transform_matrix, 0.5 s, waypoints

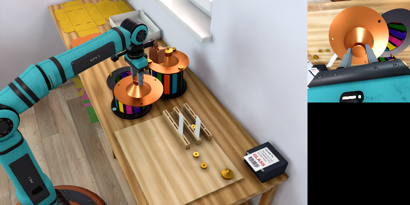R 570 77 273, 0 0 -100, 0 100 0, 39. Camera 84 -806 1072, 39 62 -68, 83 -56 -3
matrix: -1.000 0.001 0.004 0.570 0.001 1.000 -0.003 0.077 -0.004 -0.003 -1.000 0.273; gripper: 0.039

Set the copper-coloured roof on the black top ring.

matrix: -1.000 -0.008 0.002 0.599 -0.008 1.000 -0.004 0.209 -0.002 -0.004 -1.000 0.268; gripper: 0.029
